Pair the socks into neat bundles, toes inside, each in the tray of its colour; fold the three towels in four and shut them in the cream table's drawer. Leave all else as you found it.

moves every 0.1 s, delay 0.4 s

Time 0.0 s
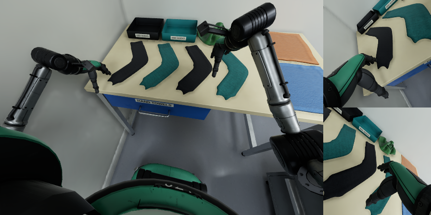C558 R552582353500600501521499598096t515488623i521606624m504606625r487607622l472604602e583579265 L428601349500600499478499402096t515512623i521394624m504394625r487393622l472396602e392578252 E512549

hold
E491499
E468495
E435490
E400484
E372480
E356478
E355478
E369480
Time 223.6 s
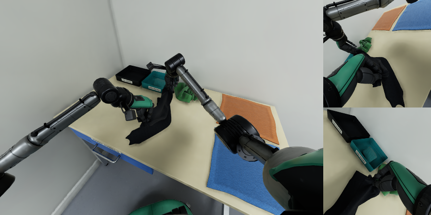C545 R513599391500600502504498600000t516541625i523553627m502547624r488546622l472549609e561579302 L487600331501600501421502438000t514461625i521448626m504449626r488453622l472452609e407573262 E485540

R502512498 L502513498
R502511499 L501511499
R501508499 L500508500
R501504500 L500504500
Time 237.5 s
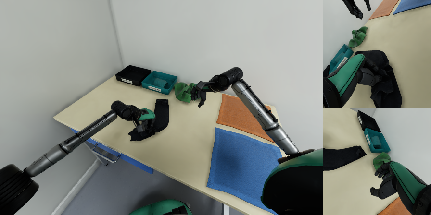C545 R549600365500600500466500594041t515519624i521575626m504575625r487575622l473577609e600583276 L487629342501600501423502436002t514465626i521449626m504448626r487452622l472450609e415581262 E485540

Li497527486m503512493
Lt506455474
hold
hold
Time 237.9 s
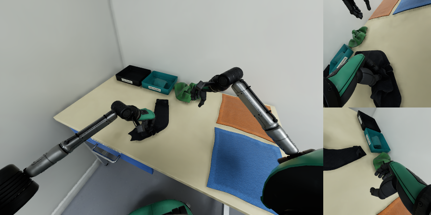C545 R549600365500600500466500594041t515519624i521575626m504575625r487575622l473577609e600583276 L487630342501600501423502436000t515462625i521448626m502449626r487453622l472451609e415581262 E485540

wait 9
L501499500500500500500
L501495500501500499500
L502490501502500498500t506455475
L502485502503500497500
L503481503503500496500
L504479504504500495500m503513493
L506479504504500495500
L507480504504500495500
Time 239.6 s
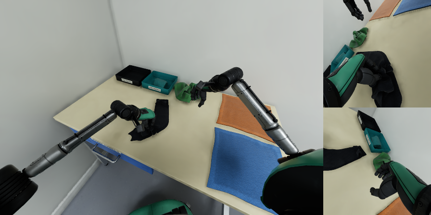C545 R549600364500600500466500594041t515519624i521575626m504575625r487575622l473577609e600583276 L488628342502600503423504436000t515462625i521447626m502448626r487453622l472451609e415581262 E485540

L506480505505500494500
L507480506506500493500
L508480507506499492500
L511479508507499492500
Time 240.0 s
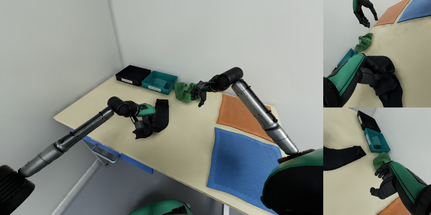C545 R549600365500600500466500594041t515519624i521575626m504575625r487575622l473577609e600583276 L489620343508599508424511436000t515461625i521446627m502448626r487453622l472451609e413580261 E485540

L512478509508499491500
L513479510508499491500
L512481510507499491500
L510485508507499491500
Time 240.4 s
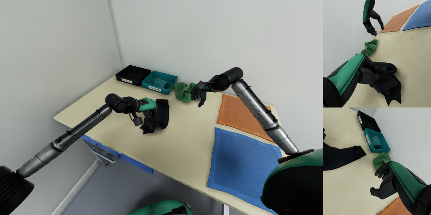C545 R549600365500600500466500594041t515519624i521575626m504575625r487575622l473577609e600583276 L493612346517597515426523437000t515461625i521446627m502448626r487453622l472451609e413580261 E485540

L506490505508499491500
L502494501509499491500
L496498496509499490500
L490501491509500490500
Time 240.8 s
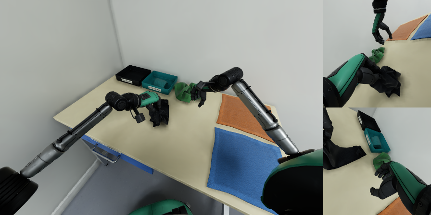C545 R549600365500600500466500594041t515519624i521575626m504575625r487575622l473577609e600583276 L498604350528592525430538439000t515460625i522446627m502448626r487453622l472451609e415582261 E485540

L485503488509500490500
L483503486508500491500
L485503488506500493500
L489502491504500496500i496530485
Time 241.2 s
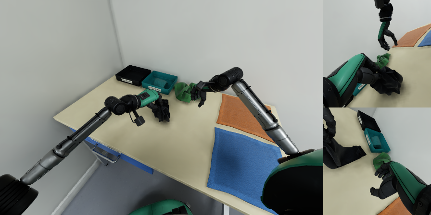C545 R549600365500600500466500594041t515519624i521575626m504575625r487575622l473577609e600583276 L500600352539585536437553443000t515460625i522446627m502448626r487453622l472451609e414585257 E485540

L494501495
hold
hold
hold
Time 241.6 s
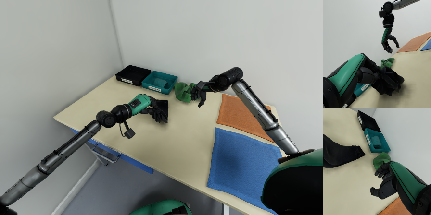C545 R549600365500600500466500594041t515519624i521575626m504575625r487575622l473577609e601583276 L494601347549575545445566450000t515459625i522445627m502449626r487453622l472451609e408587248 E485540

Lt505458475
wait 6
L499501499
L498503498500500499500
L497506497
L496507496
L494509496501500500500
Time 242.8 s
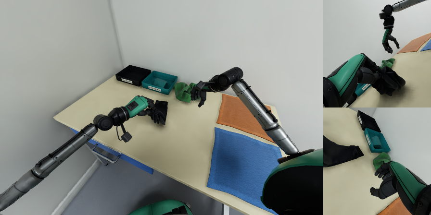C545 R549600365500600500466500594041t515519624i521575626m504575625r487575622l473577609e600583276 L492601346550573546445568451000t516459625i522445627m502450625r487453622l472451609e406586246 E485540

L493509495
L493510494
L493509493500500499500
L492509493
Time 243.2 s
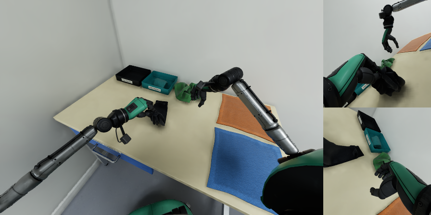C545 R549600365500600500466500594041t515519624i521575626m504575625r487575622l473577609e600583276 L491603345550573546446568451000t516459625i522445627m502450625r487453622l472451609e405587244 E485540

L492509494500500500500
L492508494499500501500
L493508493498500502500
L492507493
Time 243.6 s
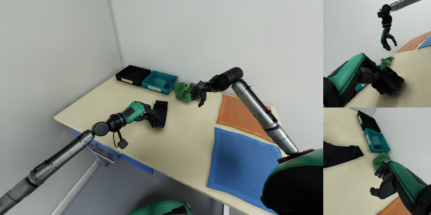C545 R549600365500600500466500594041t515519624i521575626m504575625r487575622l473577609e600583276 L489607343551573547446569451000t516459625i522445627m502450625r487453622l472451609e404587241 E485540

L491507493499500502500
L491507493499501502500
L491507493498500502500
L492508493498500502500
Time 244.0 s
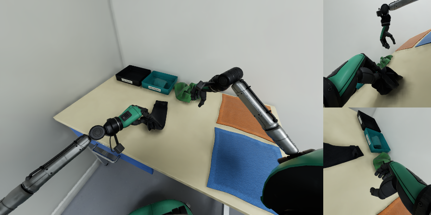C545 R549600365500600500466500594041t515519624i521575626m504575625r487575622l473577609e600583276 L486610340550573546446568450000t516459625i522445627m502450625r487453622l472451609e403588238 E485540

L492507493498500502500e493494496
L493507493497500504500e490490500
L493507494495500505500e488486504
L493508494494500506500e489486505
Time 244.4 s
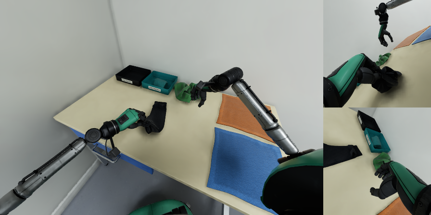C545 R549600365500600500466500594041t515519624i521575626m504575625r487575622l473577609e600583276 L482614337548576544444565449000t516459625i522445627m502450625r487453622l472451609e401587235 E485540

L492507495494500507500e491488504
L493507494494500507500e493491503
L493507494494500507500
L493507495494500506500
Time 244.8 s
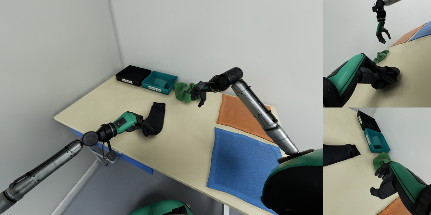C545 R549600365500600500466500594041t515519624i521575626m504575625r487575622l473577609e600583276 L479617334544580541441560447000t516459625i522445627m502450625r487453622l472451609e397584234 E485540

L494506496495500505500
L496504497496500504500
L497503498498500503500
L499501498499500502500
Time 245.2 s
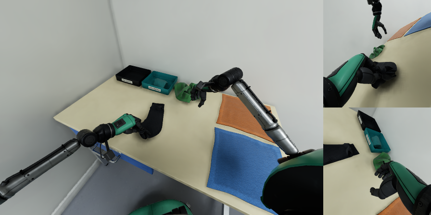C545 R549600365500600500466500594041t515519624i521575626m504575625r487575622l473577609e600583276 L476620332537587534436550442000t516459625i522445627m502450625r487453622l472451609e394580236 E485540

hold
L500499500
hold
L500500500
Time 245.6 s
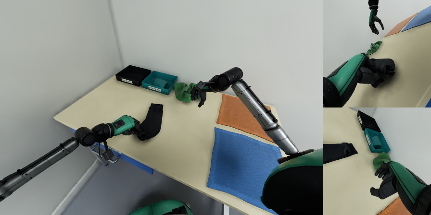C545 R549600365500600500466500594041t515519624i521575626m504575625r487575622l473577609e600583276 L474623330532590529433543439000t516459625i522445627m502450625r487453622l472451609e393579236 E485540

hold
L500500499499500501500t503469484i497521491m502505496r500495500l499495501
L500500500498500502500t500495496i498501498m501491499r499482502l498485501
L500501500497500503500t499517500i499486499m500483500r500479501l499478501
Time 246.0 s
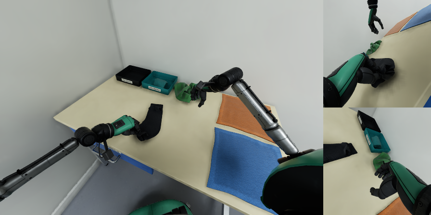C545 R549600365500600500466500594041t515519624i521575626m504575625r487575622l473577609e600583276 L473623330531591529433542439000t516459625i522445627m502450625r487453622l472451609e393579236 E485540

L499501500497500503500t500522500i500483499m501480500r500482499
L499501499497500503500t500523500i500482498m502484500r501490498l501491499
L499501499497500503500t500510500i500492499m501493500r501494499l502494499
L500501499497500503500t500502500i500499499
L500501500498500503500r500499500
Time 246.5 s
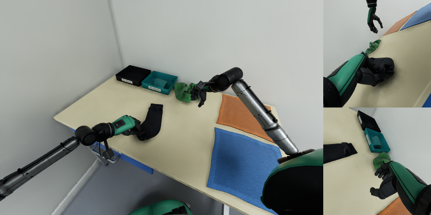C545 R549600365500600500466500594041t515519624i521575626m504575625r487575622l473577609e600583276 L473623330529592527432539438003t515460623i521442626m503442624r487438623l470438610e394579237 E485540

L500501500498500504500t500498500
L499501500497500504500
L499501499497500503500
L499501499497500503500
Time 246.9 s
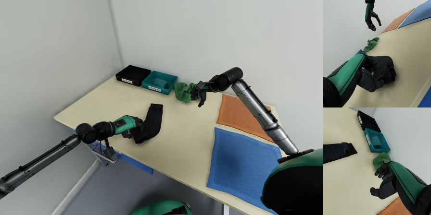C545 R549600365500600500466500594041t515519624i521575626m504575625r487575622l473577609e600583276 L473624329525594522430534437038t515480624i521427625m504427625r488428622l472426610e394579238 E485540

hold
hold
L500500500
hold
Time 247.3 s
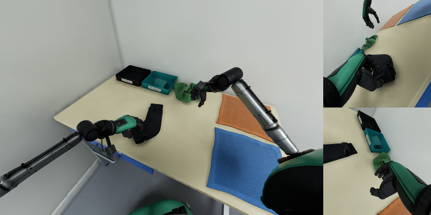C545 R549600365500600500466500594041t515519624i521575626m504575625r487575622l473577609e600583276 L472624329520596519429528436036t515478624i521428625m504428625r487428622l473425609e395579240 E485540

hold
L499496499499499500500t500506500i500494500m500494500r500494500l500494500
L498492498499499501500t500512500i500489500m500489500r500488500l500491500
L497486498498498503500i500489500m500489500r500488500l500489500
L497484497497497504500
L498481498496496504500t500503500
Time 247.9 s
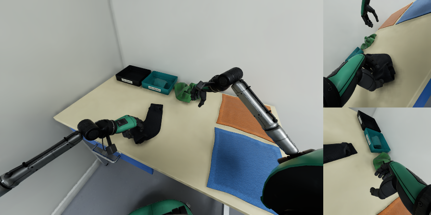C545 R549600365500600500466500594041t515519624i521575626m504575625r487575622l473577609e600583276 L472625329519597517428526435036t515478624i521428625m504428625r487428622l473425609e395579240 E485540

L499481499495495504500
L502480502495492504500
L505482505495490504500
L509484508495490504500
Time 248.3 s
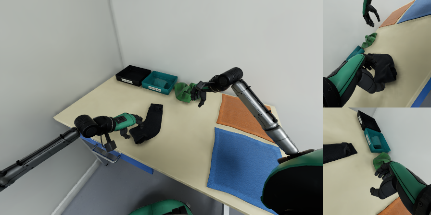C545 R549600365500600500466500594041t515519624i521575626m504575625r487575622l473577609e600583276 L471620328514598515429521432058t515490624i521416625m504416625r487415622l473413610e394577241 E485540

L512486511495490504500
L514488512495491504500
L514491512496492503500
L512494510497494503500
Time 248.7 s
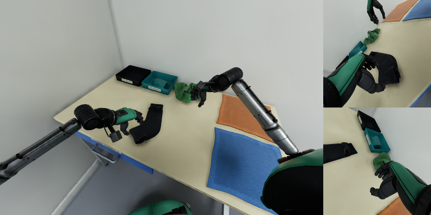C545 R549600365500600500466500594041t515519624i521575626m504575625r487575622l473577609e600583276 L472612329508599509437512424060t515491624i521416625m504416625r487415622l473413610e395576245 E485540

L508496508498495502500
L504497504
hold
L500499500500500500500
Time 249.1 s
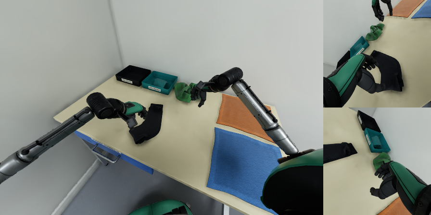C545 R549600365500600500466500594041t515519624i521575626m504575625r487575622l473577609e600583276 L477608333502600503446504416060t515491624i521416625m504416625r487415622l473413610e402576254 E485540

hold
hold
L503502501
L505504502
L509508504500501500500
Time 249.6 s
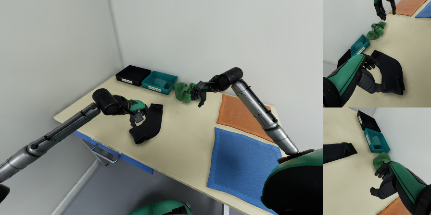C545 R549600365500600500466500594041t515519624i521575626m504575625r487575622l473577609e600583276 L478607335500600502449502414060t515491624i521416625m504416625r487415622l473413610e405576258 E485540

L511510505500502500500e507501506
L513514506e508502506
L512515506500502500500
L511517505
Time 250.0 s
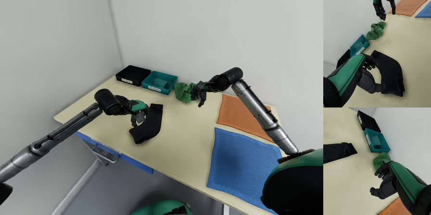C545 R549600365500600500466500594041t515519624i521575626m504575625r487575622l473577609e600583276 L480608336500600502448502414060t515491624i521416625m504416625r487415622l473413610e406576258 E485540

L508518504
L506518503
L504517502
L503513502
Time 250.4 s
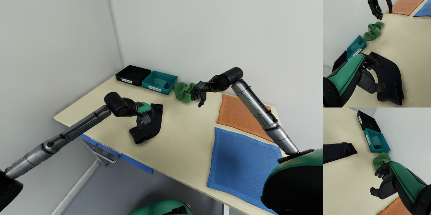C545 R549600364500600500466500594041t515519624i521575626m504575625r487575622l473577609e600583276 L484614338500600501446501416060t515491624i521416625m504416625r487415622l473413610e409577261 E485540

L502509501
L501504500
hold
hold
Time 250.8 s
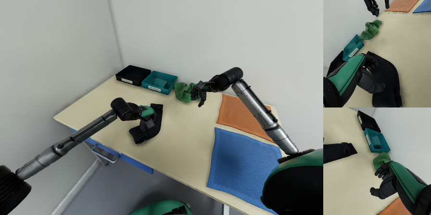C545 R549600365500600500466500594041t515519624i521575626m504575625r487575622l473577609e600583276 L487621339501600501446501416060t515491624i521416625m504416625r487415622l473413610e412580261 E485540

L499504500500501500500
L500508500
L500511500
L500510500
L500510500
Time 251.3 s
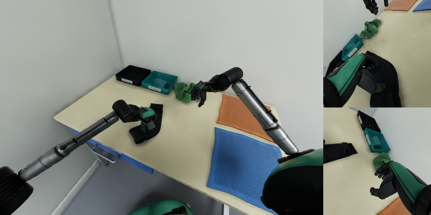C545 R549600365500600500466500594041t515519624i521575626m504575625r487575622l473577609e600583276 L487623339501600501446501416060t515491624i521416625m504416625r487415622l473413610e413580261 E485540

L500509500
L500506499
hold
hold
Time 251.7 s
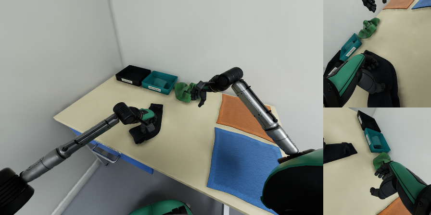C545 R549600365500600500466500594041t515519624i521575626m504575625r487575622l473577609e600583276 L487626339501600501445501416060t515491624i521416625m504416625r487415622l473413610e413581260 E485540

hold
L500502500
hold
L500502500
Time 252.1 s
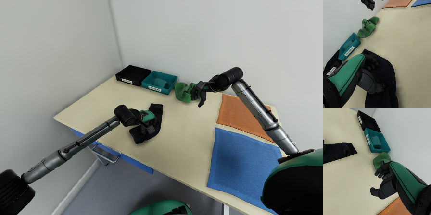C545 R549600365500600500466500594041t515519624i521575626m504575625r487575622l473577609e600583276 L487629339501600501445501416060t514491624i521416625m504416625r487415622l473413610e414582260 E485540

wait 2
Lt501494500i500506500m500505500r500505500l500504500
hold
Lr500505500
Lt500495500i500505500m500505500r500505500l500503500
Lt500495500i500504500r500505500l500503500
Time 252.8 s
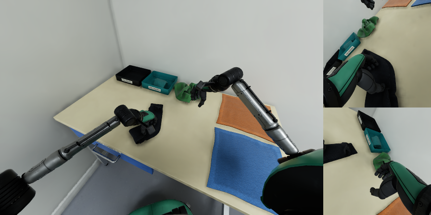C545 R549600365500600500466500594041t515519624i521575626m504575625r487575622l473577609e600583276 L487629339500600501445501416060t514491624i521416625m504416625r487415622l473413610e414582260 E485540

Li500505500m500505500r500505500l500503500
Lt501495500i500504500m500504500r500505500l500503500
Li500504500m500504500r500505500l500503500
Lt501495500i500504500m500504500r500505500l500503500
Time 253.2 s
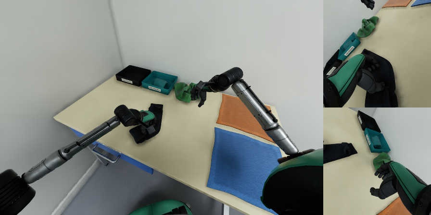C545 R549600365500600500466500594041t515519624i521575626m504575625r487575622l473577609e600583276 L487629339500600501445501416049t514487624i521423625m504422625r487422622l473418610e414582260 E485540

Li500504500m500504500r500505500l500503500
Lt501495500i500504500m500504500r500505500l500503500
Lt500495500i500504500m500504500r500505500l500503500
Li500504500m500504500r500505500l500503500
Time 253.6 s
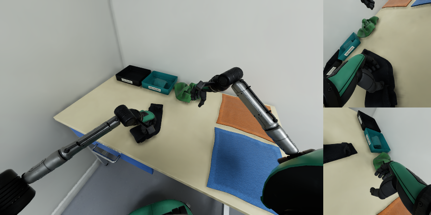C545 R549600365500600500466500594041t515519624i521575626m504575625r487575622l473577609e600583276 L487629339500600501445501416041t514484624i521428625m504427625r488428622l473422610e414582260 E485540

Lt500495500i500504500m500504500r500505500l500504500
Lt501495500i500504500m500505500r500505500l500504500
Lt501495500i500504500m500505500r500505500l500504500
Lt501494500i500504500m500505500r500505500l500505500
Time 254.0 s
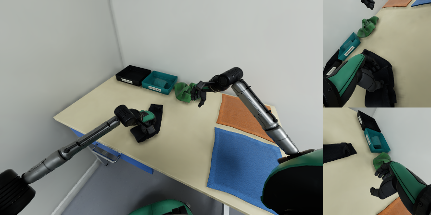C545 R549600365500600500466500594041t515519624i521575626m504575625r487575622l473577609e600583276 L487629339500600501445501416033t514480624i521433625m504432625r488434622l473426610e414582260 E485540

Li500504500m500505500r500505500l500505500
Lt500494500i500504500m500505500r500505500l500506500
Lt500494500i500504500m500505500r500506500l500506500
Lt500493500i500505500m500505500r500506500l500506500
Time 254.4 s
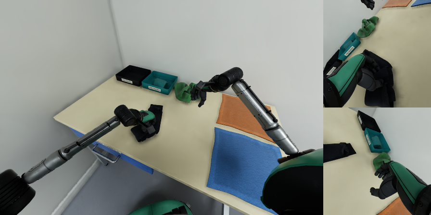C545 R549600365500600500466500594041t515519624i521575626m504575625r487575622l473577609e600583276 L487629339500600501445501416025t514477624i521437625m504437625r487440622l472431610e414582260 E485540

Lt501493500i500505500m500506500r500506500l500506500
Lt501492500i500505500m500506500r500506499l500506500
Lt501496499i500506499m500506499l500506500
Li500507499m500507499l500506500
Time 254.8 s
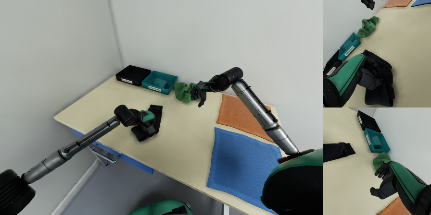C545 R549600365500600500466500594041t515519624i521575626m504575625r487575622l473577609e600583276 L487629340501600501445501416016t514473625i521442625m504443626r487446622l472438610e414582260 E485540

Li500507499l500506499
Li500506499m501505499l501505499
Lt501487497m501504498
Lt502471490i498512494m501508495
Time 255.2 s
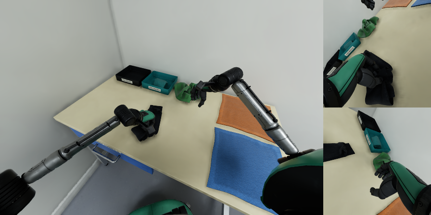C545 R549600365500600500466500594041t515519624i521575626m504575625r487575622l473577609e600583276 L487629340501600501445501416010t515472626i521446626m503448626r487452622l472445610e414582260 E485540

Lt505457481i498520490m501512493
Lt506454477i498522488m502514492
Lt506456478
Lt506456477i499524488m502515492
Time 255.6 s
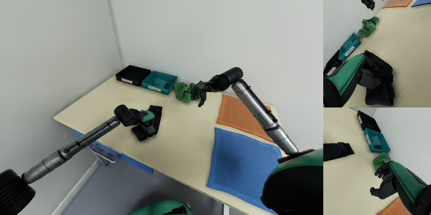C545 R549600365500600500466500594041t515519624i521575626m504575625r487575622l473577609e600583276 L487629340501600501445502416007t515472625i521450626m504450627r487452621l473451609e414582260 E485540

Lt506456477i498525488m503515492
Lt506455477
Li498526487
Li497525487
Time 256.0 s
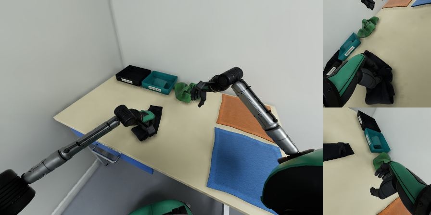C545 R549600365500600500466500594041t515519624i521575626m504575625r487575622l473577609e600583276 L487629340501600501445501416004t515469625i521449626m502450626r487452621l473451609e414582260 E485540

hold
hold
hold
hold
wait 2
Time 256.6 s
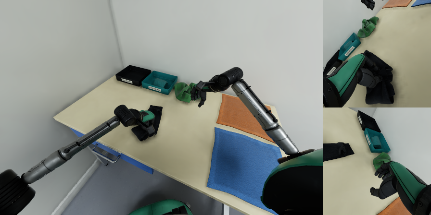C545 R549600365500600500466500594041t515519624i521575626m504575625r487575622l473577609e600583276 L487629340501600501445502416003t515468625i522449626m504449627r487452622l473451609e414582260 E485540

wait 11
L500500501501499500500
L501496502501499499500
L502492504502499498500
L503488506503498498500
L504484507504498498500
L504482508504497498500
L504482509504497498500
L504484510504497497500
